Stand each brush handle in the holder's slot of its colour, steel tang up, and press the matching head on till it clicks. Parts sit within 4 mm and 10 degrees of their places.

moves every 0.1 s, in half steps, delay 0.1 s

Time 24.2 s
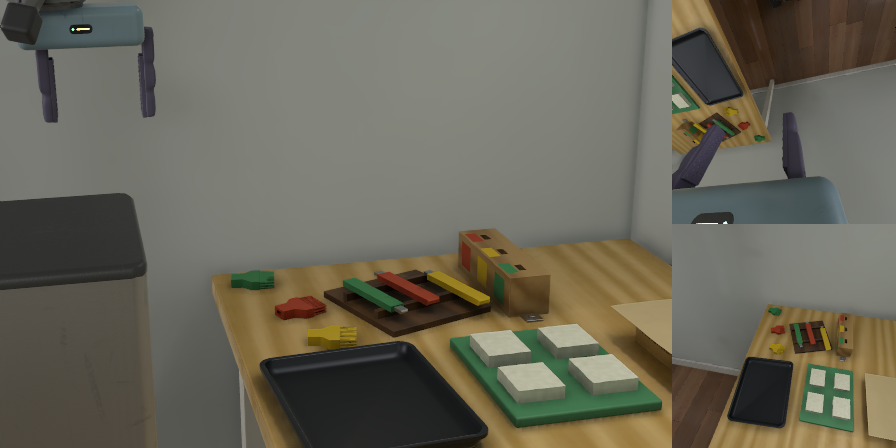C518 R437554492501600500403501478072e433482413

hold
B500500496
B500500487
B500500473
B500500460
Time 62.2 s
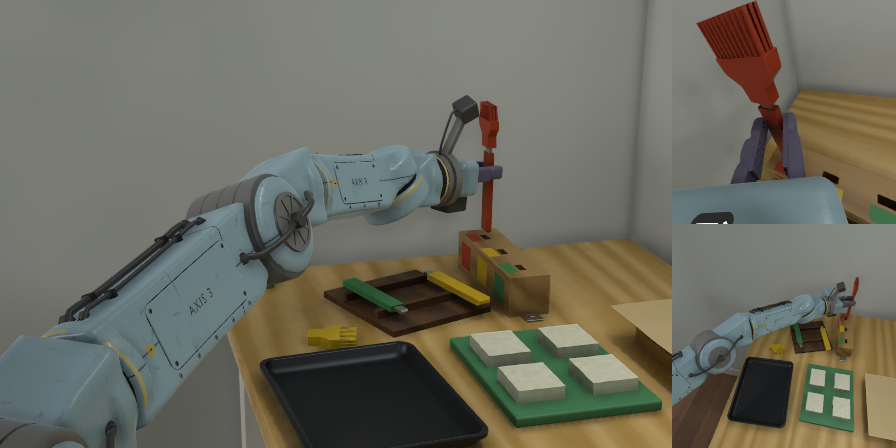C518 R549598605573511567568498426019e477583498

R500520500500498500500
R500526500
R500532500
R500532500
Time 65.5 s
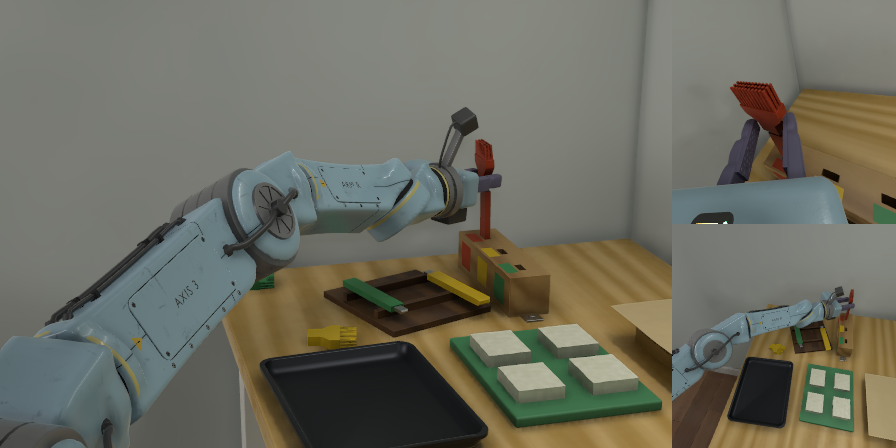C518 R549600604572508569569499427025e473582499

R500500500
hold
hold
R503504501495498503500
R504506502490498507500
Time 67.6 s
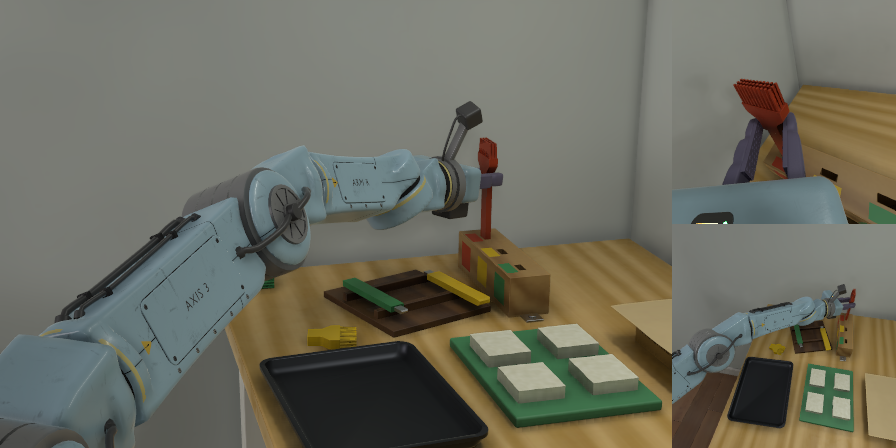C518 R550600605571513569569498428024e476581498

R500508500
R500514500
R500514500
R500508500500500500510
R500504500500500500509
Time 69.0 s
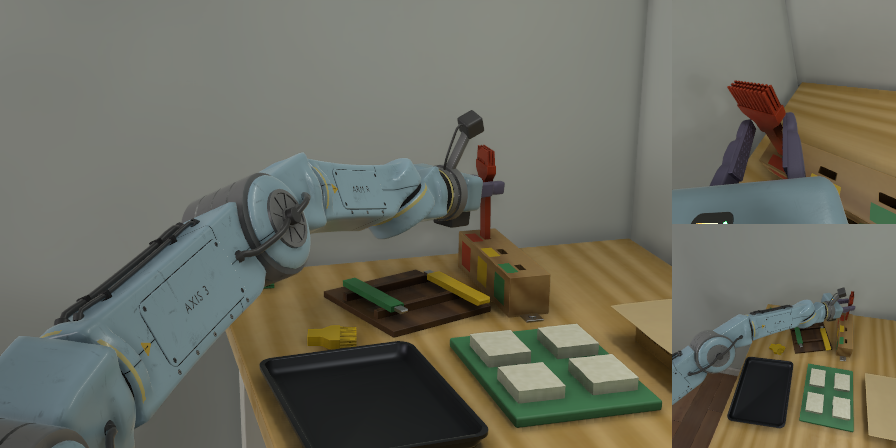C518 R550603604571513569569498428033e476582498

R483500485
R474498474496502505500
R473502465490506511500
R471504462485508514500
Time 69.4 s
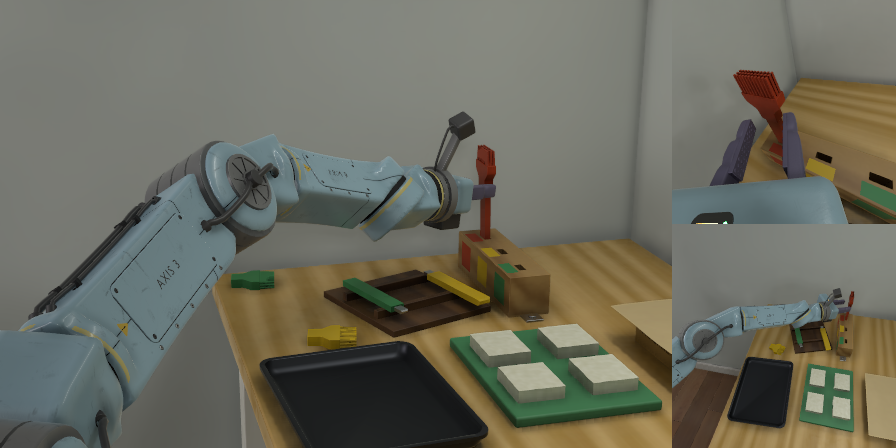C518 R546603600572517568569498427033e468575499

R476508459480510517494
R481510460480510520500
R487510458478510521500
R491510456476510522500
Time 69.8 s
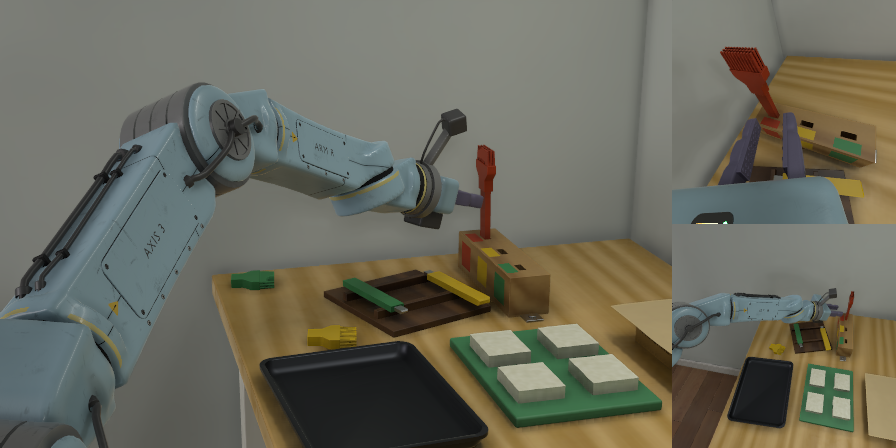C518 R542604592573534559564497423027e464561496

R490508452476510525500
R488508453475510524500
R490508454475510524500
R491508460475510524500
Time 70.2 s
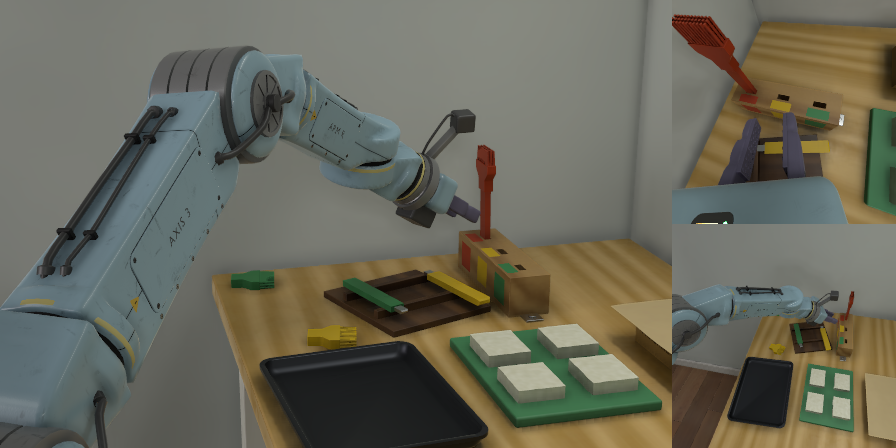C518 R540606581570556545558493419027e471550489

R493506471476512522500
R494506483490518525500
R497504492520532530500
R499500498544546536500
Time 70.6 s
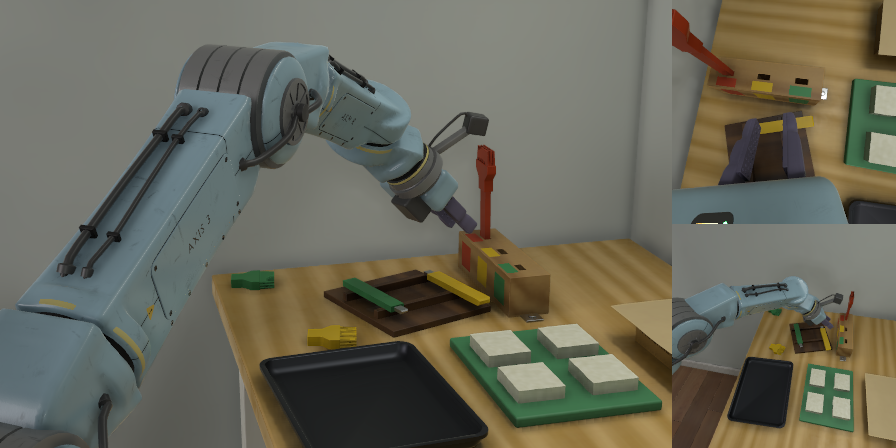C518 R538607576562573530549495413027e477549486

R498500501558560541500
R498502501561566546500
R497502502560570549500
R497500502555572552500
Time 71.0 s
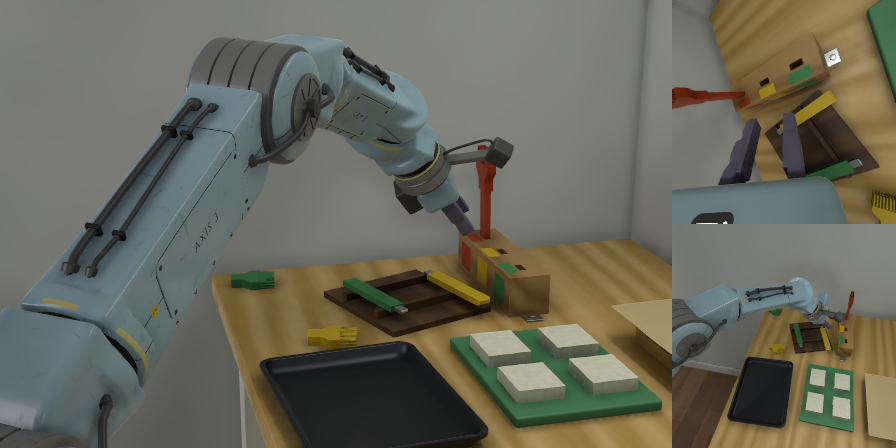C518 R538607576552577537499543410027e480548484

R497500502554572553500
R498500501552572555500
R498500501549574557500
R497500502545576559500
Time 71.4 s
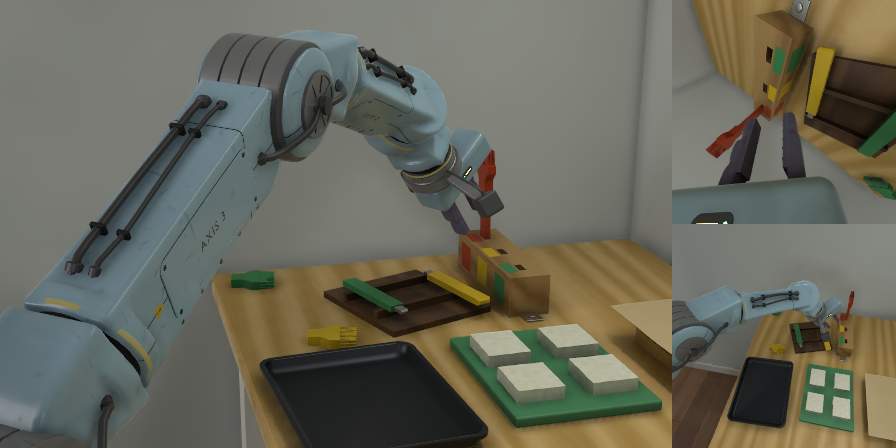C518 R537608576541581543436559451027e482547482

R495500503542574561500
R497500502539574563500
R498500501536576563500
R497500502532578565500
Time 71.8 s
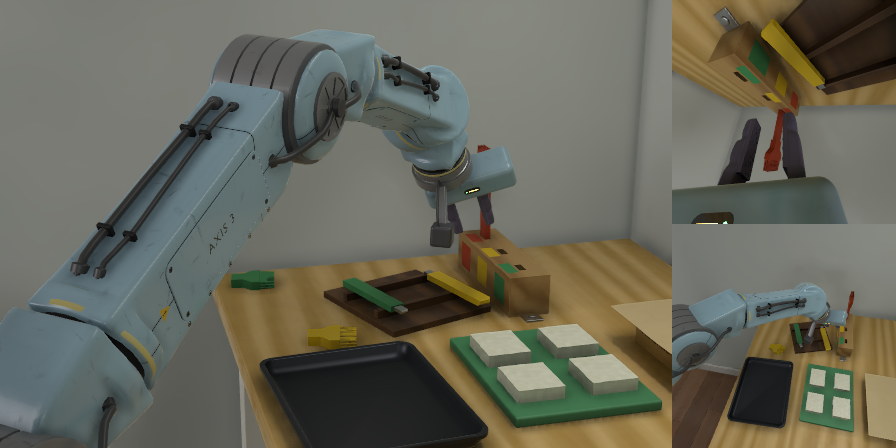C518 R537608576528583548404525513027e485547481

R496500500528576565500
R497500502526574566500
R497500502523576569500
R497500499520576571500
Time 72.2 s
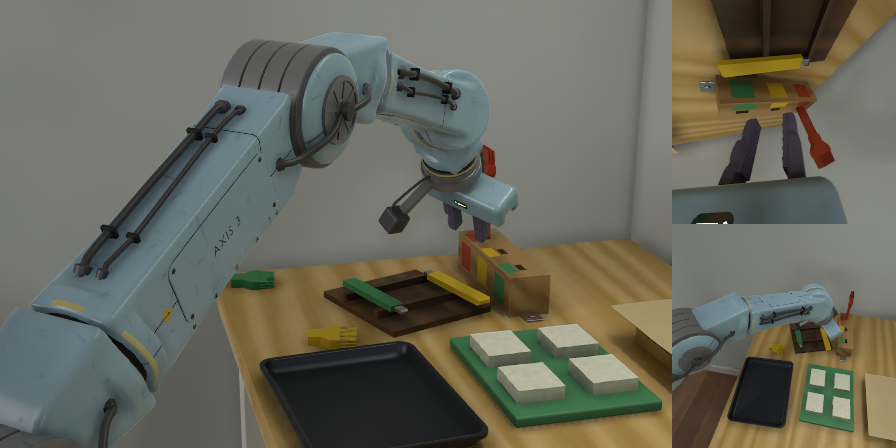C518 R536608577516583553429472565027e487547480

R497500499515576571500
R497500502513576572500
R497500502511574572500
R498498501506572572500
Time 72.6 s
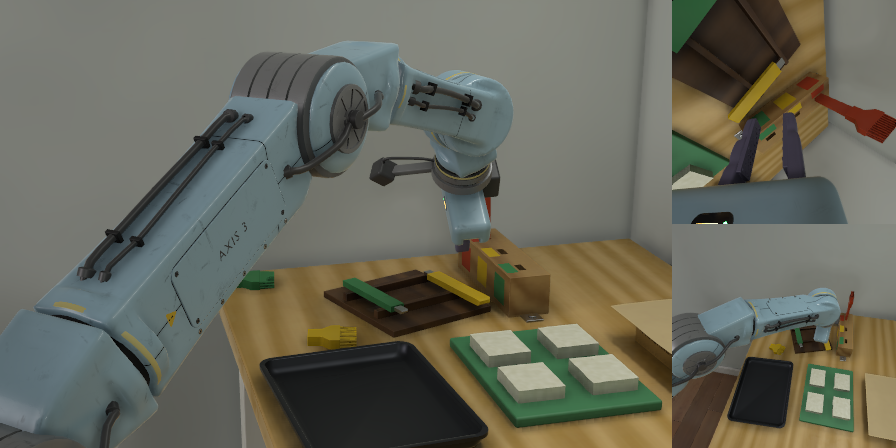C518 R535608577503582557499443582027e489550480

R497500499503574574500
R497500502499570572500
R497498502498560563500
R502502499499544553500
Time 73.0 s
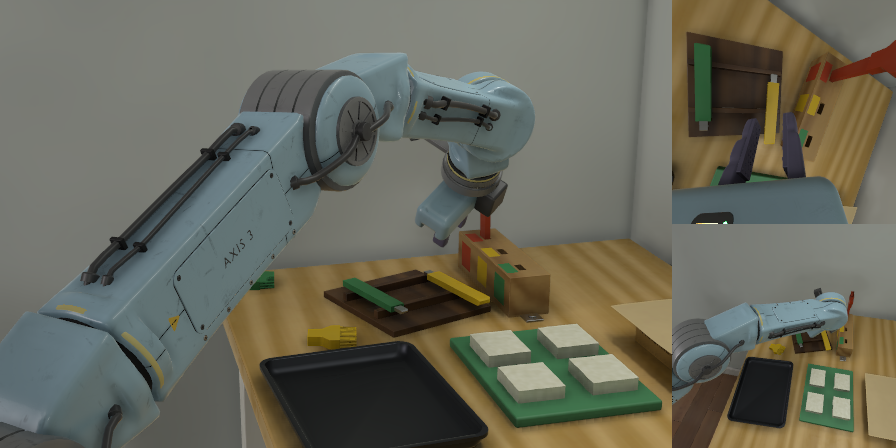C518 R534607577491580559568461562027e491553481

R507510493500522540500
R516518485502506532500
R523528480502500529500
R530536476503500527500
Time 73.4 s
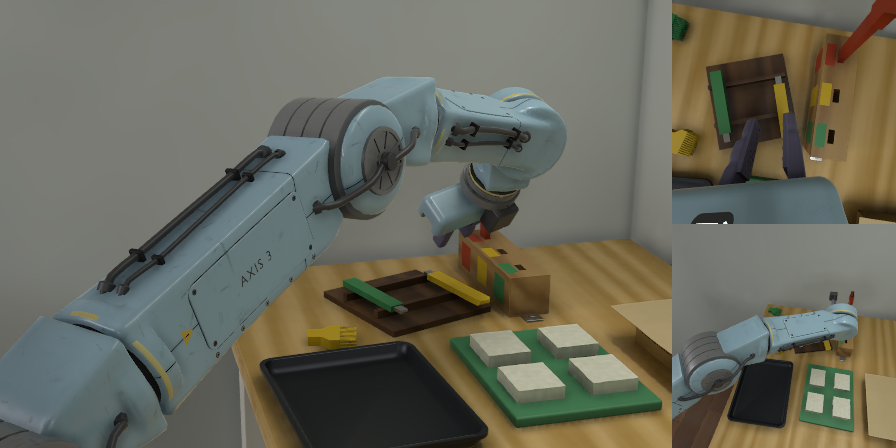C518 R536610575477576561585485551027e497559480

R528540477502500522500
R524540482501500516500
R513534491501500509500
R505526497500500504500
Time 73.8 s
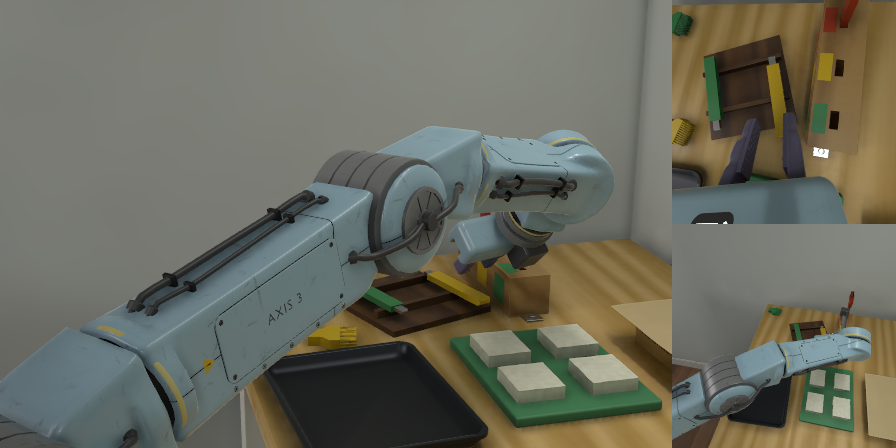C518 R542619571466571562587498550027e505571478

R501514497
R500508500
hold
R500502500
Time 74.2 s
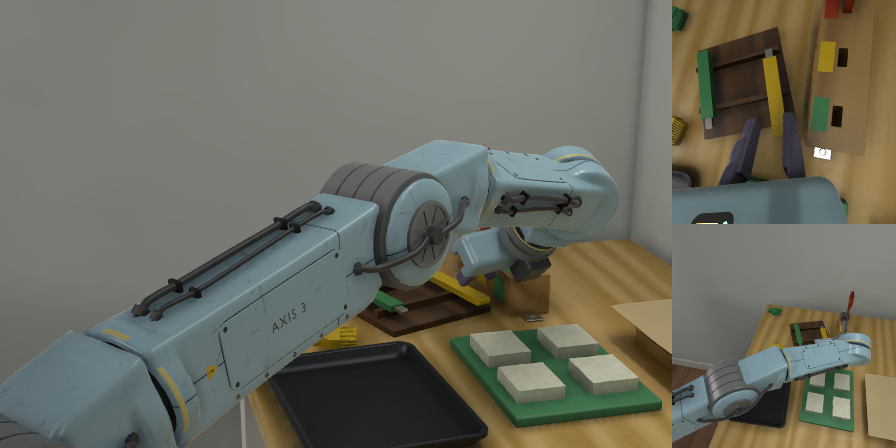C518 R542622570465570562587499550027e507574478

hold
R500500500
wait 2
R500512500
R502522499499500503500
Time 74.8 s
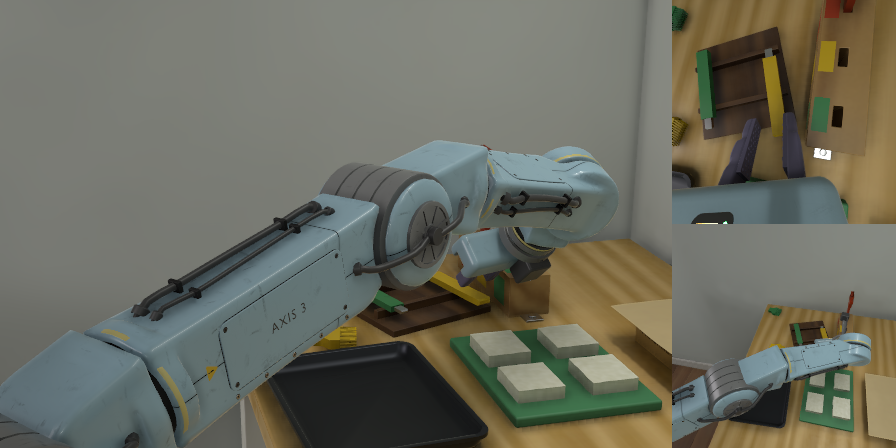C518 R542622570465570562587499550027e507574478

R502526499
R502522499500500500500
R500512500
hold
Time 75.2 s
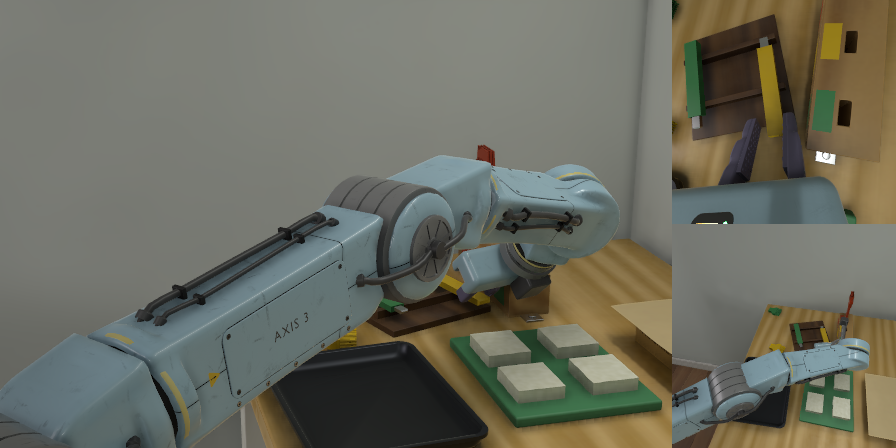C518 R542627570464570562586500550027e507577478

hold
hold
R498500501500500500473
R497500499
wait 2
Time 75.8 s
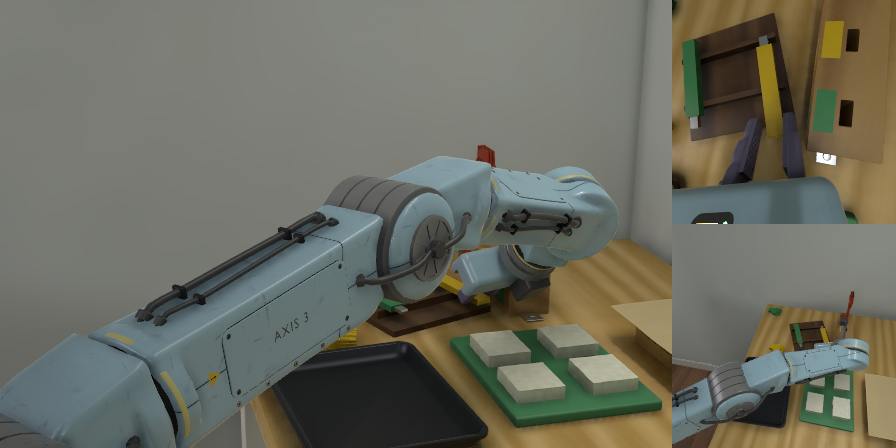C518 R542628570464570562587500550021e507576478

hold
hold
hold
R500496500
R498490501
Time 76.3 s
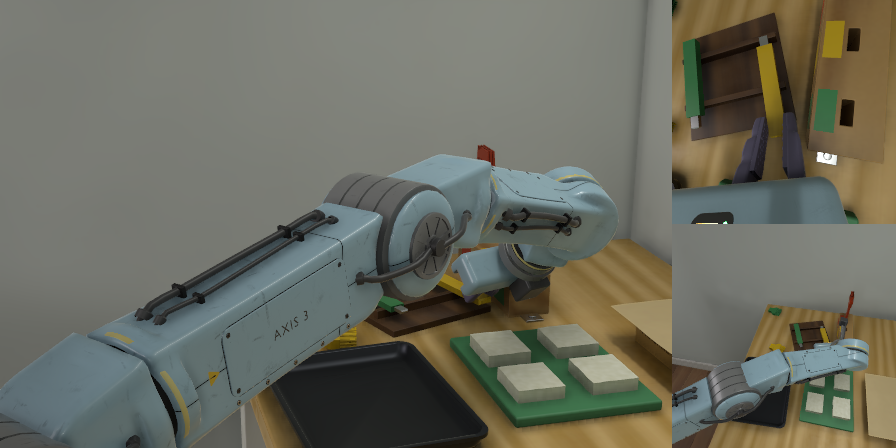C518 R542627570464570562587500550017e507576478

R492482498500502500500
R479478497500504500500
R462478493500504500500
R447484489500504500500
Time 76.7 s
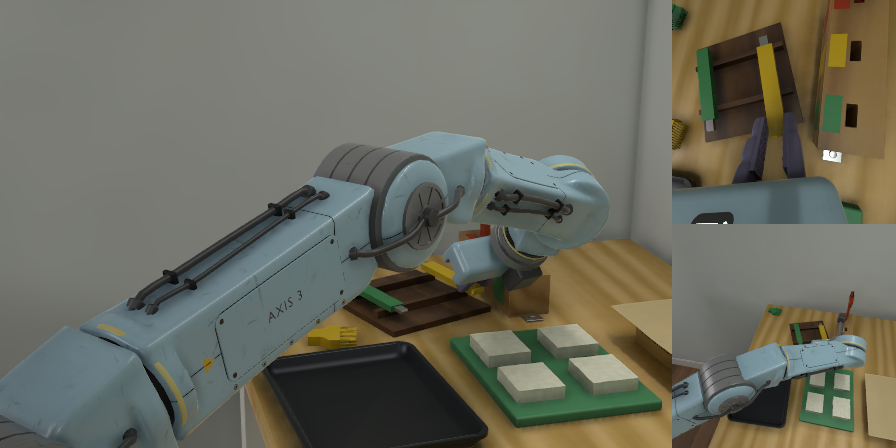C518 R538623570466570563588500548017e504565477

R431486485
R420486483500502500500
R413488483500504500500
R404490481
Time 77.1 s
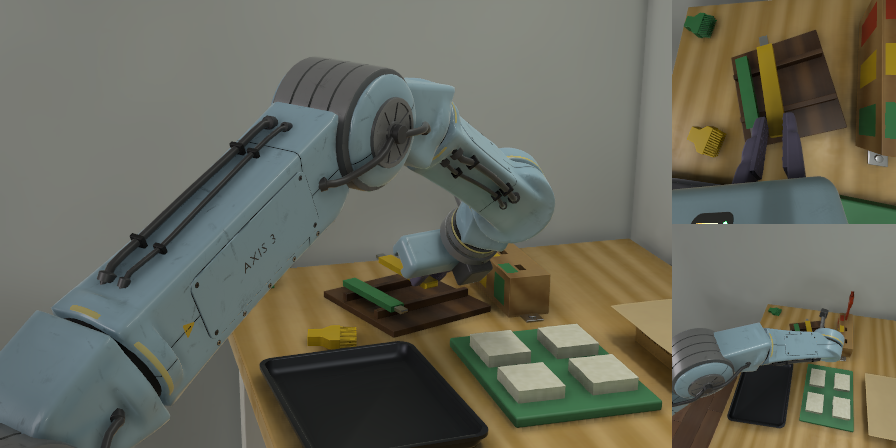C518 R524620566467570564589499546017e498551474

R402494480498502501500e464438478
R402496480498504501500
R406496480
R407498482500502500500
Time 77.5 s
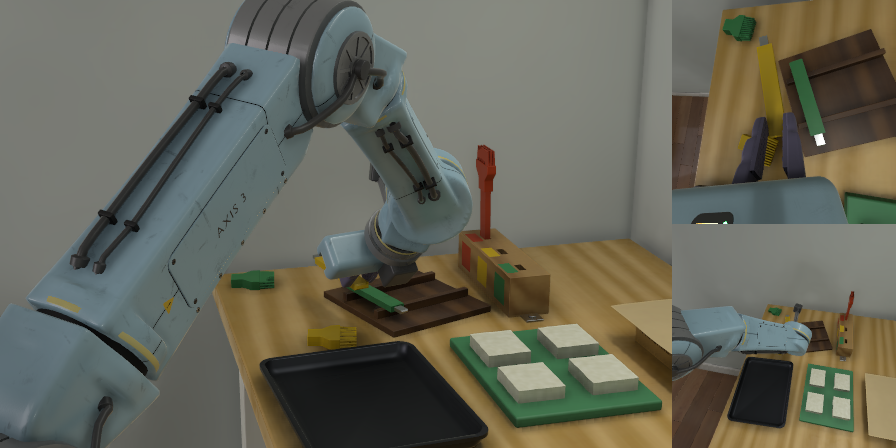C518 R502619562469570565590499544017e490536470

R420510483500504500500
R428522485500504500500
R443530489
R456536491499502503500
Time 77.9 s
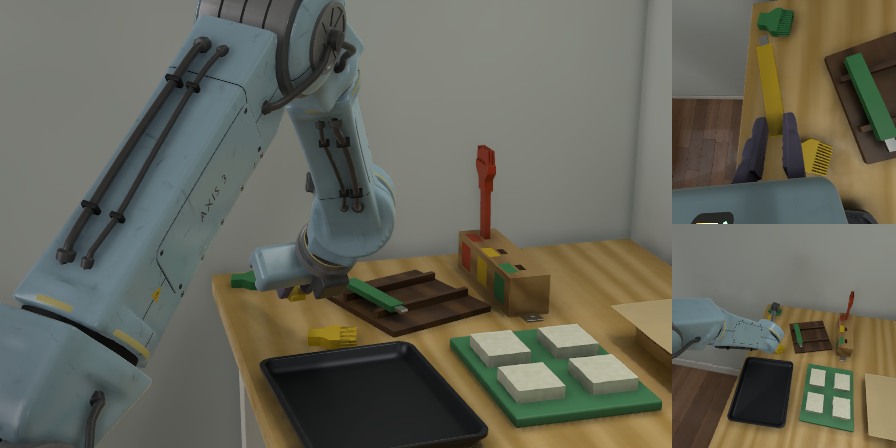C518 R485622558471570566591499541017e485529467

R475536495
R489530498
R496520500
R500510500
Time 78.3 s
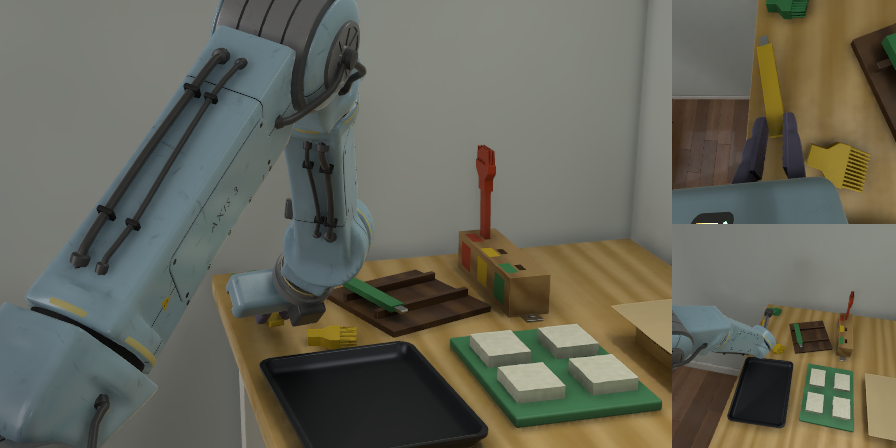C518 R480629557471569566591500541017e487532468

hold
R500502500
hold
hold
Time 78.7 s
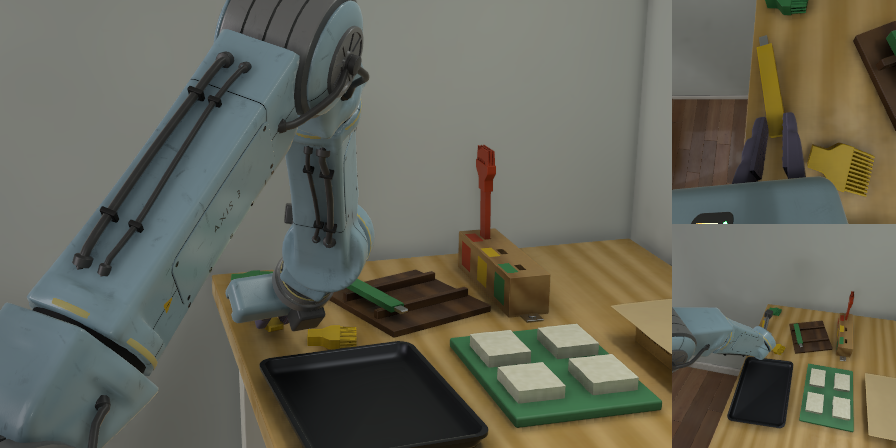C518 R480630557471569566591500541017e488533468

hold
R500506500499500498500
R500512500
R501510502
R500506500500500500510
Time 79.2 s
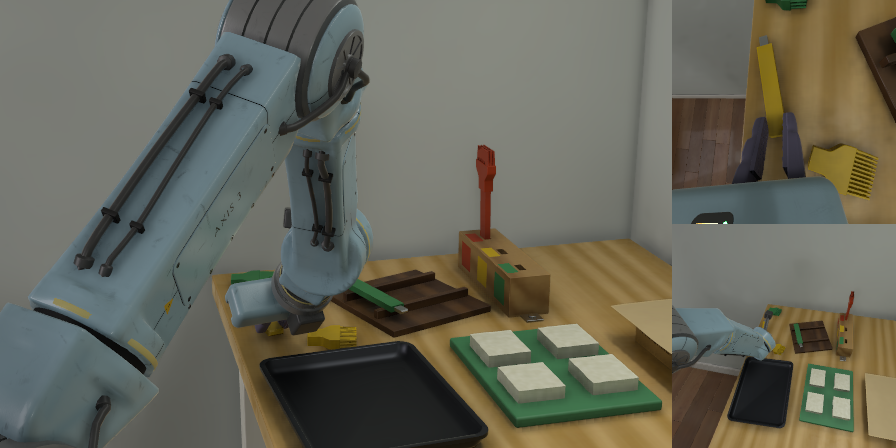C518 R480631557471570565591500541017e488534469

R500502500500500500507
hold
R500500500
R498500501499500498500
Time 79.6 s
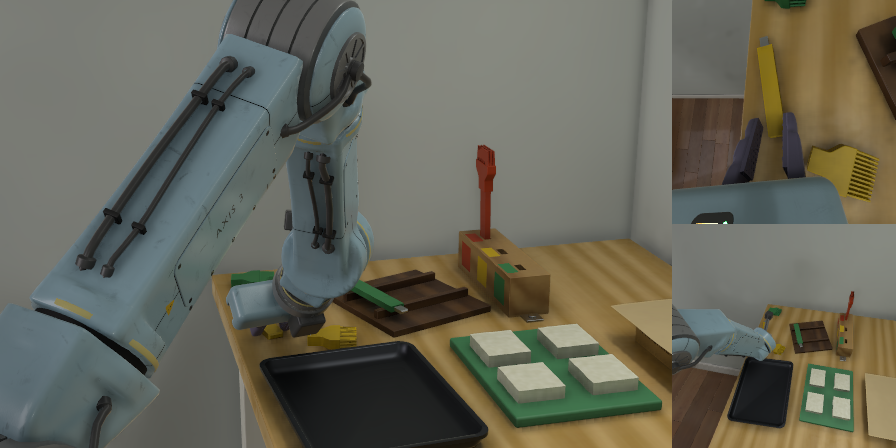C518 R480632557471570565591500541025e488534469

R499500506491498497500
R499500513481498493500
R496500517474498489500
R494502516470498486500
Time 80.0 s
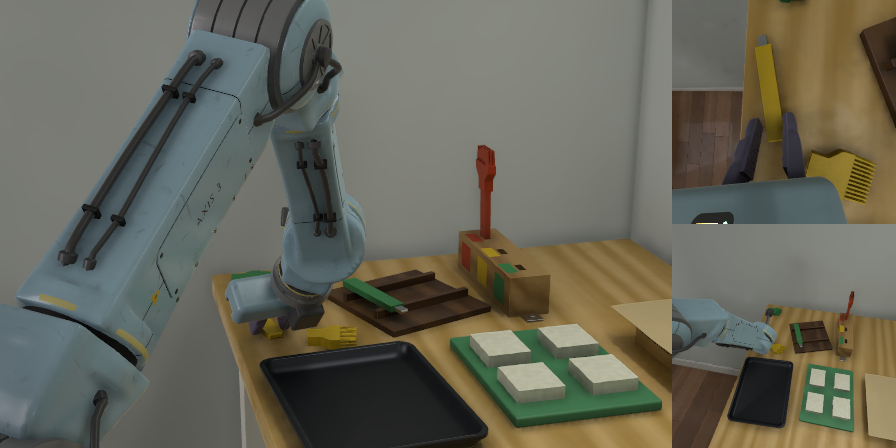C518 R480632559474579556591500542025e477533475

R492502517466500484500
R492502517464502485500
R491502520463500483500
R493504519463500483500
